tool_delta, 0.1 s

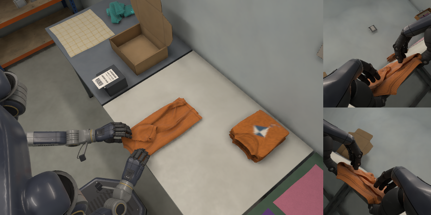R -183 1041 425, 30 65 70, 25 -76 59, 34, tips 15 25 123, 21 73 125, 4 76 125, -13 73 122, -28 74 109. L -249 1039 519, 76 65 9, -64 76 -8, 36, tips 16 -24 124, 21 -74 125, 4 -76 125, -13 -75 122, -27 -77 110. Base. Camera 1046, -7 83 55, 100 8 0

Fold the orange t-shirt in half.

R500498500500500500494t500502500i500498500m500498500r500498500l500499500 L500501500500500500492t500490498i499506500m500504500r500505500l500505500 B500500500
